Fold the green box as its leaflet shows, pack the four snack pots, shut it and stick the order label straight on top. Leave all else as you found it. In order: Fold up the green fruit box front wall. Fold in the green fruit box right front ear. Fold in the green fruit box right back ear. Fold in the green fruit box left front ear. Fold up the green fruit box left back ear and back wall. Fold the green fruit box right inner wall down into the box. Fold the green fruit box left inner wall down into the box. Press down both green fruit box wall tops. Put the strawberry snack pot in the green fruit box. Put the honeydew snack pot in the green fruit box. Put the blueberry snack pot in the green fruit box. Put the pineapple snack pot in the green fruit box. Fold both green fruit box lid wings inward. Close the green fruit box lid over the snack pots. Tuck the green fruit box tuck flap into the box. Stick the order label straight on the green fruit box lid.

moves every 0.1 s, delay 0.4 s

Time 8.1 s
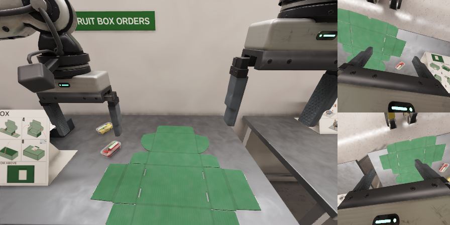C529 R540530294500600500400500500110e603488261 L458547309500600500400500501110e396503274 E501529

hold
hold
hold
E500502
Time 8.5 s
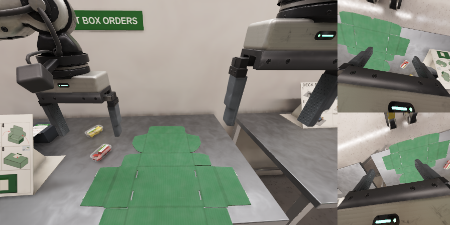C529 R540530294500600500400500500110e602488261 L458547309500600500400500501110e396504274 E501529

E499519
E498545
E497568
E497572
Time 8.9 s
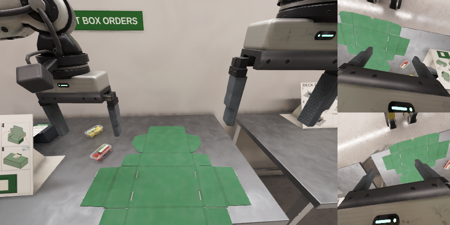C529 R540530294500600500400500500110e603488261 L458547309500600500400500501110e396504274 E501529

E498554
hold
hold
hold
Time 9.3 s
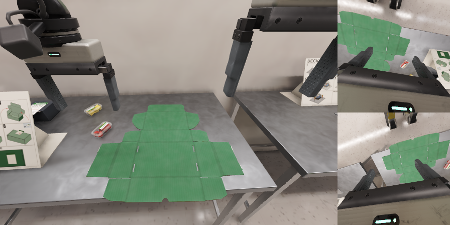C537 R539526295500600500400500500110e602484263 L457543309500600500400500500110e395500274 E500537

hold
hold
hold
hold
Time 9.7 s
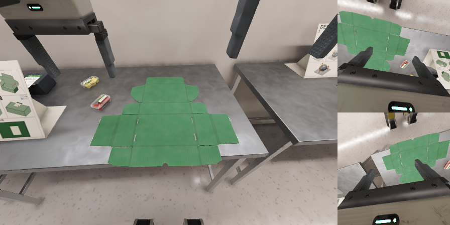C548 R539523297500600500400500499110e602481265 L457540311500600500400500500110e395497275 E500548

L501501501
L502506506
L505513512e505507511
L508520518500499501500e508513518
L511527523e511517522
L513535526501499501500e513522524
L515541526e514527525
L518545524e516531525
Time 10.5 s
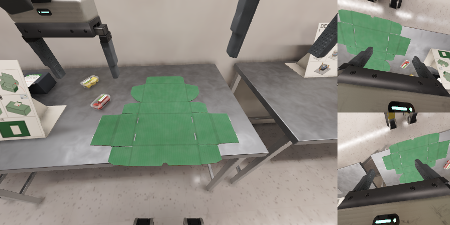C548 R539523297500600500400500499110e602481265 L458542313500600500400500500110e396498278 E500548

L519547521e517533523
L519548517e515536519
L518545513500500499500e514534515
L515539509e511530510
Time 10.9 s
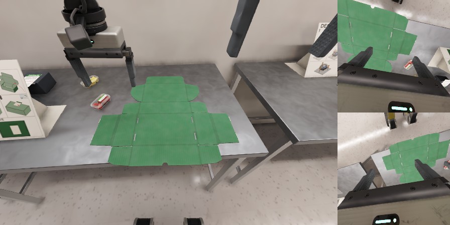C548 R539522297500600500400500499110e602481265 L463557324498600500400498498110e402507288 E500548

L512531506e509525507
L509521503500500499500
L505511501
hold
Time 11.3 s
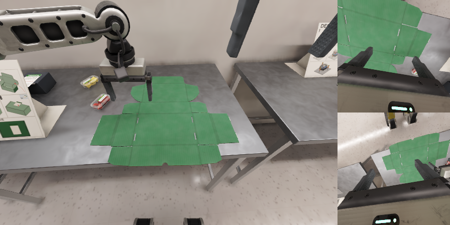C548 R539522297500600500400500499110e602481265 L471575331499600500400499498110e409522297 E500548

hold
hold
hold
hold
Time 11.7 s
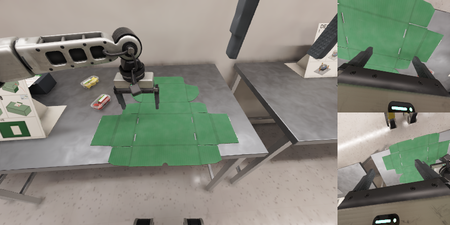C548 R539523297500600500400500499110e602481265 L476588334500600500400500498110e412530299 E500548

R500501501500501500500
R500504502500503499500
R499508504500505498500e498504507
R499513506500508497500e497507511
R499518508500512497500e497508514
R498523509500515496500e496509517
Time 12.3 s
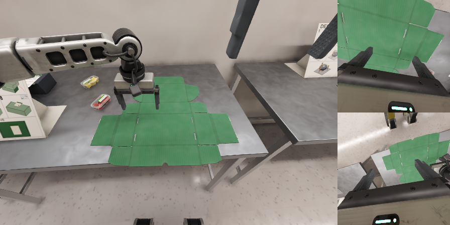C548 R539523297500600500400500500110e602481265 L476588334500600500400500498110e412530299 E500548

R497528509500516495500e495511520
R496531509501518495500e494515523
R495534509502520495500e494518524
R494537508503522496500e493521525
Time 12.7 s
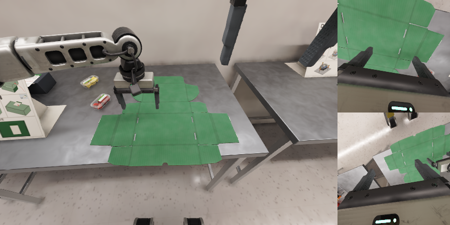C548 R538528300504600500401504512110e601483270 L476587334500600500400500498110e412530299 E500548

R492539506504522497500e493524525
R491541504504523497500e492527525
R489541502504523498500e491530524
R487541499504523500500e492533522
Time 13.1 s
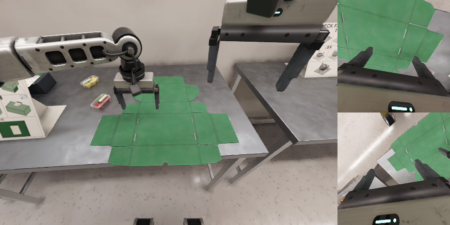C548 R537540303511599499407510535110e598489279 L476588334500600500400500498110e412530299 E500548

R485540495505523501500e493532519
R484538492504523502500e492534517
R483535491504522504500e492534514
R483532489503521505500e493534511
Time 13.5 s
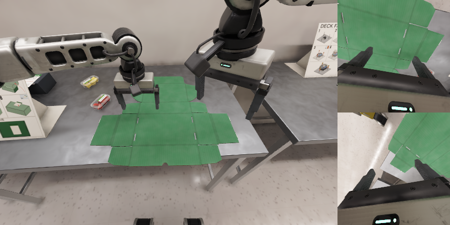C548 R533560306516599500428512568110e594501290 L476588334500600500400500498110e412530299 E500548

R483528488502520505500e493533509
R484525487501519505500e492532507
R485521488501517505500e494529505
R486518488501515505500e495522503
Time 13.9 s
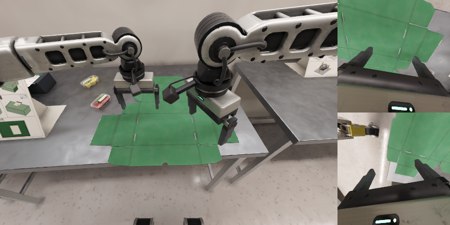C548 R526576303513599501455505589110e590515298 L476588334500600500400500498110e412530299 E500548

R488514490500512504500e495518502
R491509492500509503500e497515501
R494506494500506503500e499512499
R497504496500504502500
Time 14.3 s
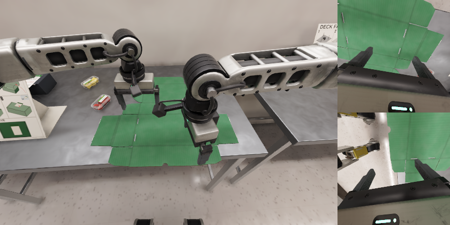C548 R519588297506600501482500598110e587530301 L476588334500600500400500498110e412530299 E500548

hold
hold
hold
R500501500500500500489 L500500500
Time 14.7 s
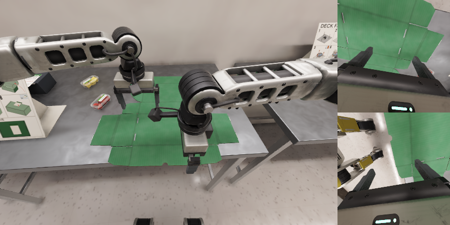C548 R515592294501600500496500600110e586536302 L476587334500600500400500498110e412530299 E500548

R498506499 L501506501
R496514497502500500460 L502513502
R493527494505500500460 L504524503
R490537491506500500460 L506533504
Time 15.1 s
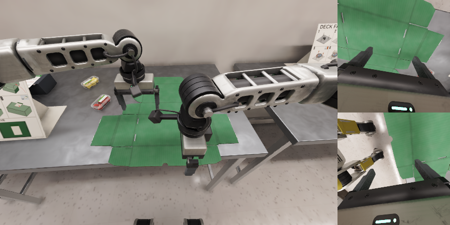C548 R514594293500600500498500600110e586538302 L476589334500600500400500498110e412531299 E500548

R489540490507500500460 L507539504
R490538490507500500470 L507540505
R492529492505500500500 L506538505
R495519495503500500500 L506535504
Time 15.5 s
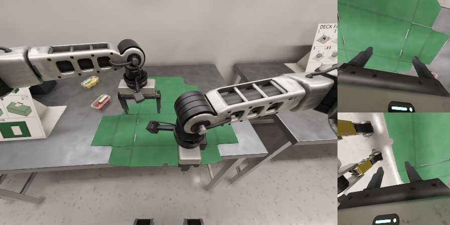C548 R512600292500600504498496600059e584542302 L477594334500600500400500498110e414533300 E500548

R497509498 L504528503
L502521502
R500500500 L501514501
L500511500
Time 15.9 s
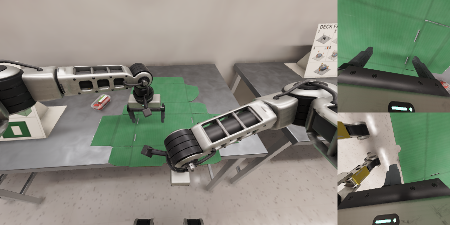C548 R508616288500599513498487599000e576551302 L480612337500600499400500498110e419542301 E500548

L500510500
L500511500
L500512500
hold
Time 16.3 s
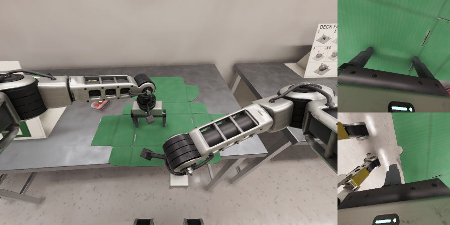C548 R507619287500599514498486599000e575553302 L481621338500600500400500498110e421547301 E500548

hold
hold
R500500502
R500500503
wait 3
R501503502 L500512499
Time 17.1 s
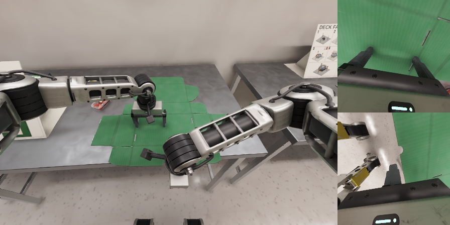C548 R507619287500599514498486599000e575553303 L481621338500600500400500498110e422547302 E500548

R501506503 L500513499500500501500
R500509503 L500515498
R500511504 L500516496500500502500
R500510507 L500517496
R500507510 L500518495
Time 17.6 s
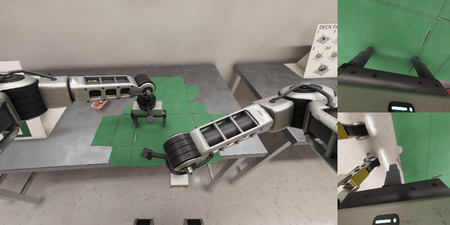C548 R508619288500599514498486599000e575553303 L481621338500600500400500498110e422547302 E500548

R500502510
R500497509
R500492507501500500500
R500488508502500500500
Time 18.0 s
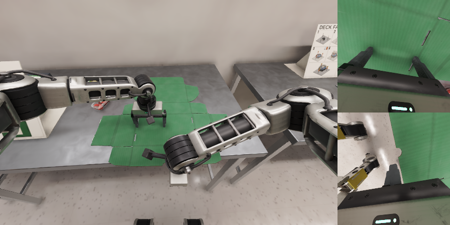C548 R507623290500599514498486599000e576555302 L481621338500600501400500498110e421547302 E500548

R500484510506500501500
R500482513510501501500
R501480517511501500500e497485506
R502479522511500500500
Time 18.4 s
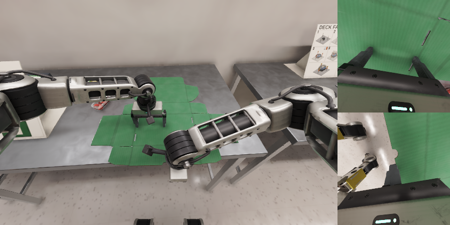C548 R507621292500599515498485599000e576554302 L481621338500600502400500498110e421547302 E500548

R507480528
R511482534501501500500
R516488537494502500500
R519493536488501500500
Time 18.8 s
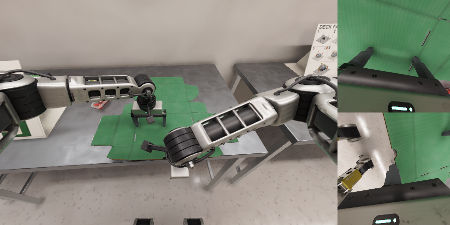C548 R508613296500597526497474597000e575548304 L481620338500600502400500497109e421546302 E500548

R520499534486501499500 L498518495498501503500
R518505533487501499500
R514510532489501499500
R511514528491501499500
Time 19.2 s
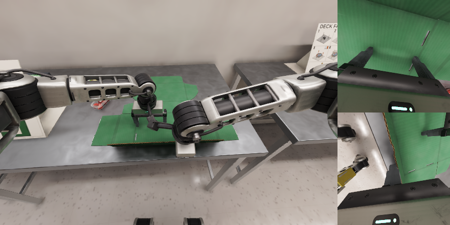C548 R512606307499598522497478597000e582541303 L482620338500600502400500497109e422547302 E500548

R507514520
R504511513498500499500
R503507508
hold
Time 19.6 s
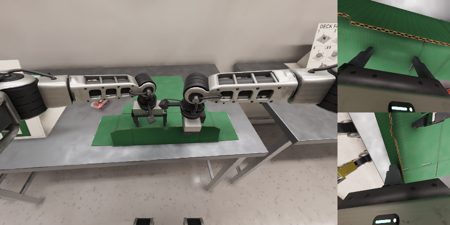C548 R518608320499600503498497600000e588540301 L482620338500600502400500497109e422547302 E500548

hold
hold
hold
hold
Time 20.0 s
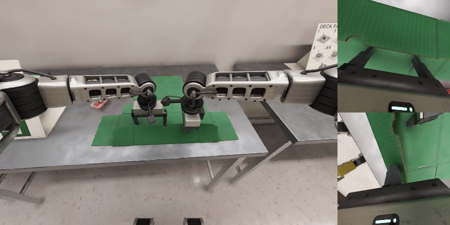C548 R519610324499600500497500600000e586542302 L482620338500600502400500497109e422547302 E500548

R503501502500498499500
R504498499500495499500
R506493495500490499500
R506489491500485500500
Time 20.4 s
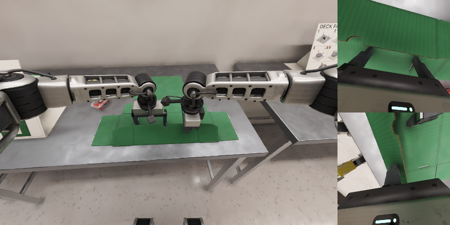C548 R519610324499600500497500600000e586542302 L482620338500600502400500497109e422547302 E500548

R505489488500482500500
R504490484500482500500
R503493481500481500500
R503496480500481500500
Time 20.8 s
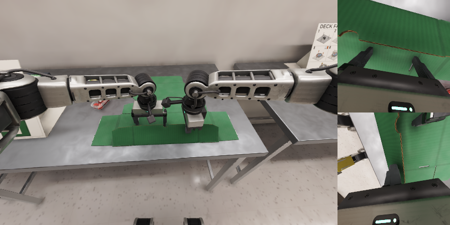C548 R520608321500600500486500599000e588541301 L482620338500600502400500497109e422547302 E500548

R505500480500481500500
R509502481500481500500
R515503484500482502500
R520503487500482503500e526495484
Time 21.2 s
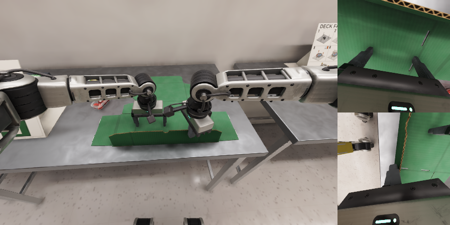C548 R522604313499600500459500591000e591538300 L481620338500600502400500497109e422547302 E500548

R524504488500482504500
R527506491500482504500
R529509493500483505500
R529511495501483506500
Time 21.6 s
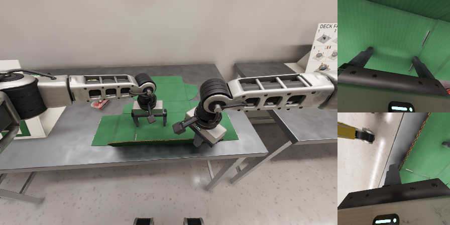C548 R527604305497600501435498576000e597538296 L482620338500600501400500497109e422547302 E500548

R526514499502483505500
R521516505503483504500
R513515517505485502500
R506513530507488500500
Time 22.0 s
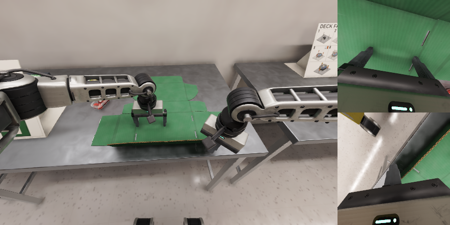C548 R539607301490599500418492556000e611537285 L482620338500600501400500497109e422547302 E500548

R500507538507488499500
R496501540506486498500
R490498538504484498500e482495523
R484496534501483499500
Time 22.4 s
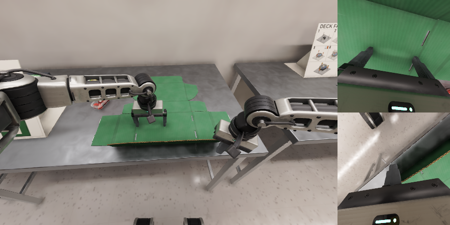C548 R546613305485599504407484534000e618538276 L481620338500600502400500497109e422547302 E500548

R475496529500485499500
R468497522499488499500
R462500510498492499500
R459502500498495500500
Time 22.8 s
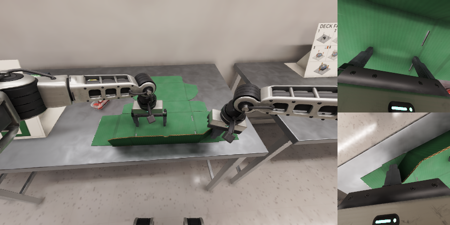C548 R543613321486599508402485512000e613538283 L481620338500600502400500497109e422546302 E500548

R463505488497498500500
R470507480
R479507480498500500500
R488506485
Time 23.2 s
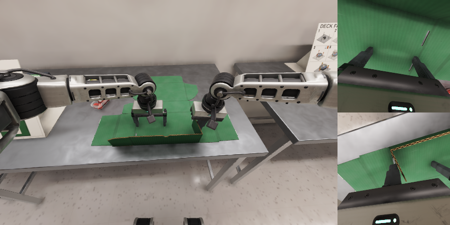C548 R529612328486599503401486496000e600538294 L482620338500600501400500497109e422546302 E500548

R494504494
R498501505499500500500
R499499521500500499500
R500498533501500498500
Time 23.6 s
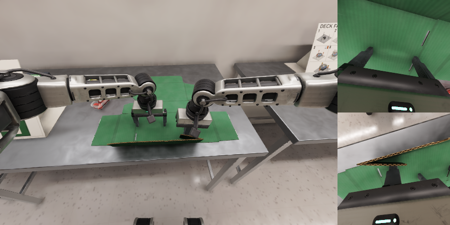C548 R518614321486599500401486495000e591540299 L482620338500600502400500497109e422546302 E500548

R505496540502500497500
R512495542502500497500
R524496538502500496500
R534497532502500495500
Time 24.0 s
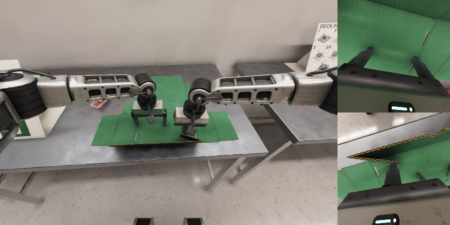C548 R516614325487599500401487495000e589541301 L481620338500600502400500497109e422546302 E500548

R541498529502500495500
R542500529501500495500
R541505530499501495500
R538508531
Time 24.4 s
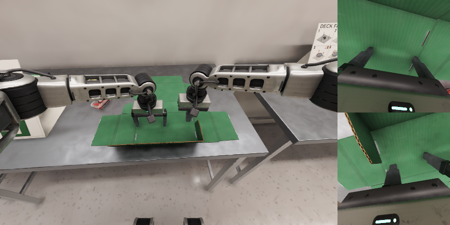C548 R524612341493600503400493495000e586539302 L482620338500600501400500497109e422546302 E500548

R535510531498500498500
R531511530497500498500
R522510522
R514507515499500499500
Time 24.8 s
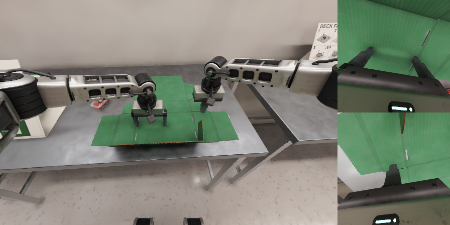C548 R539612352499600504400500495000e589538301 L481620338500600502400500497109e422546302 E500548

R508503509
hold
hold
hold
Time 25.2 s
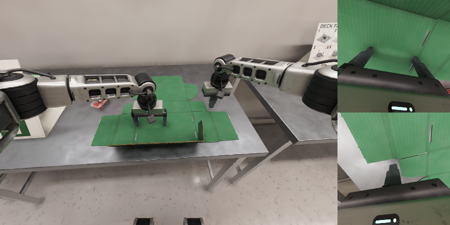C548 R553616364502600500400502496000e584542302 L482620338500600501400500497109e422546302 E500548

hold
hold
R500503501
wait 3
R499504502
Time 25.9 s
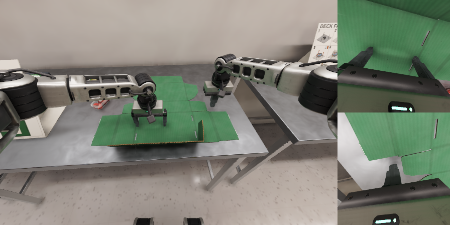C548 R554616365502600500400502495000e583542303 L482620338500600502400500497109e422546302 E500548

R498507502
R497510501
R495511501
R493509501
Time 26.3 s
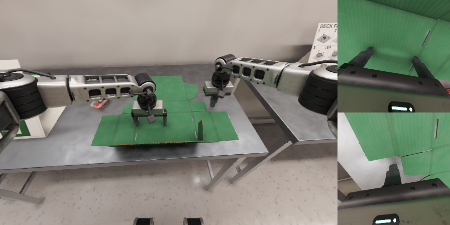C548 R554617365502600500400502496000e583542303 L482620338500600502400500497109e422546302 E500548

R491506501
R492503501
R491502500
R494501500500500501500
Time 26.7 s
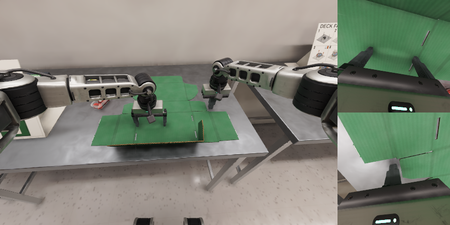C548 R552620365502600500400502495000e581544303 L482620338500600501400500497109e422546302 E500548

R494499500499500504500
R494495501499499508500
R492491501499499512500
R489486500499500514500
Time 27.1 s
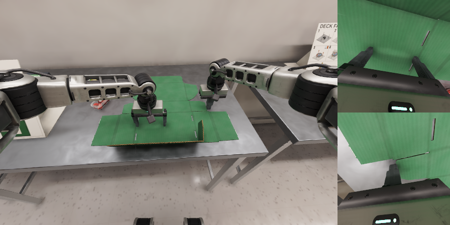C548 R550620365503600501400503496000e579545304 L481620338500600501400500497109e421546302 E500548

R486483500499500515500
R479481500499499513500
R473480500499499509500
R464483499500499503500e490488507
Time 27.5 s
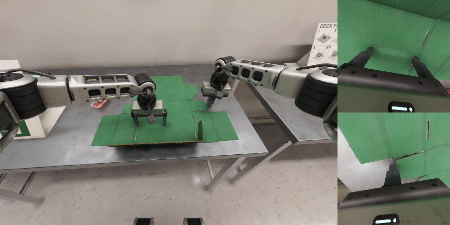C548 R550617365492600500400492496000e582544303 L481620338500600502400500497109e421546302 E500548

R457490499500499498500e481489508
R462497500500500491500
R465503500500500488500
R466513500500500488500
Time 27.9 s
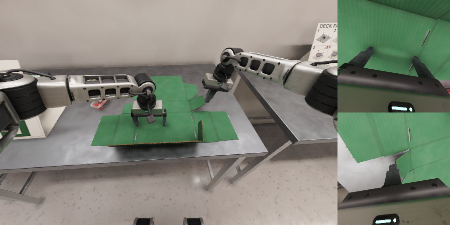C548 R544608365478598499402478496000e586542302 L481620338500600502400500497109e421547302 E500548

R470520500500501490500
R477524500500500494500
R485525501500500497500
R491520501
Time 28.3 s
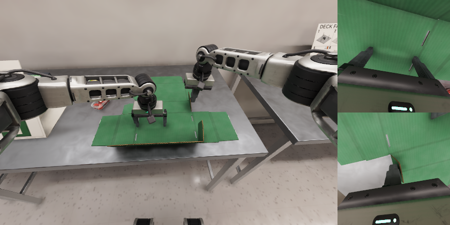C548 R527607364492600500400492495000e574539306 L482620338500600502400500497109e422547302 E500548

R495513501
hold
R499504502
hold
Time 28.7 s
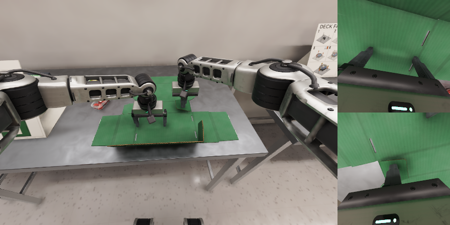C548 R518617364500600500400500496000e559543307 L482620338500600501400500497109e422547302 E500548

hold
R500498497500500501514
R500492491500500501540
R500486480500500500540
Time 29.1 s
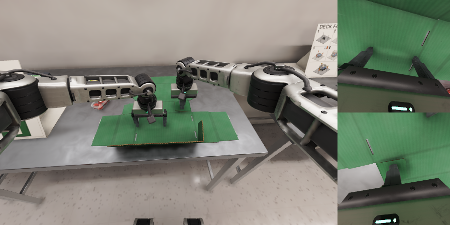C548 R517619364500600500400500496000e556545307 L481620338500600502400500497109e422547302 E500548

R499482471500500500537
R497487464
R494496462499500500525 L498517495498501503494
R490507465 L498511495
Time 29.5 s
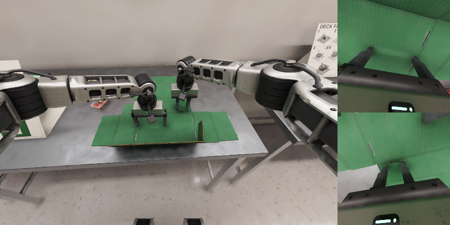C548 R517616360500600500400500496046e561543307 L482620338500600501400500497109e422547302 E500548

R487516471499500500512 L497502494498501503467
R487519478 L494485494
R489518485 L491467495500501502460
R494515491 L488457492501501501460
